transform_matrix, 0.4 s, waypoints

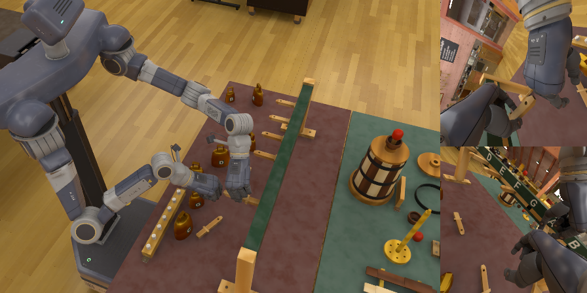R 530 -37 189, 14 6 -99, 91 38 15, 18, tips 15 24 125, 15 70 126, 6 44 74, -10 40 66, -21 39 60. L 638 -47 256, 34 -1 -94, 0 100 -1, 6, tips 16 -31 125, 16 -61 126, 7 -44 67, -10 -42 60, -22 -41 54. Base. Camera 815 -703 1256, -24 62 -75, 93 36 0
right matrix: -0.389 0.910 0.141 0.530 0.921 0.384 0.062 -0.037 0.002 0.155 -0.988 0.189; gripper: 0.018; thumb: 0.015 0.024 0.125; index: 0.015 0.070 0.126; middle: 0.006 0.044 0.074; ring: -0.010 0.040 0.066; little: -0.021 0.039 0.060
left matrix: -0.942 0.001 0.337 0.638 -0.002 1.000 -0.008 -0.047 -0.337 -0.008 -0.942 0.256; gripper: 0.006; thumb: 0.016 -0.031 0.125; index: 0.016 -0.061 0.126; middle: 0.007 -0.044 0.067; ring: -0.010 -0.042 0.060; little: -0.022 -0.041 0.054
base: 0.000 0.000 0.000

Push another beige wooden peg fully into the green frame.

right matrix: -0.389 0.910 0.142 0.546 0.921 0.383 0.064 -0.037 0.004 0.156 -0.988 0.191; middle: 0.006 0.044 0.075
left matrix: -0.941 0.002 0.337 0.646 -0.001 1.000 -0.008 -0.048 -0.337 -0.008 -0.941 0.256; gripper: 0.000; thumb: 0.016 -0.036 0.123; index: 0.017 -0.056 0.124
